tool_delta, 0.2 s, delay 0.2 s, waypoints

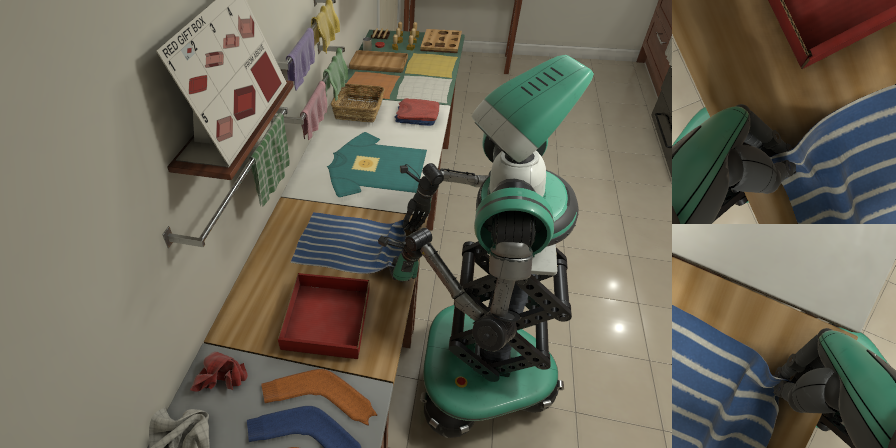R 178 1272 1343, -50 65 -57, 18 72 67, 0, tips 14 47 123, 22 52 126, 2 47 124, -12 47 122, -28 49 110. L 122 1274 1145, -17 65 74, 16 -73 67, 0, tips 15 -42 124, 22 -51 126, 5 -46 125, -12 -47 121, -28 -49 110. Base. Camera 1303, -4 68 73, 100 6 0

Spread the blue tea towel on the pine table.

R496501498500500500500t507539474i496471486m503491494r500500500l500501500 L496499498500501501501t507459474i497525487m501512493r500500500l500499500 B500499500
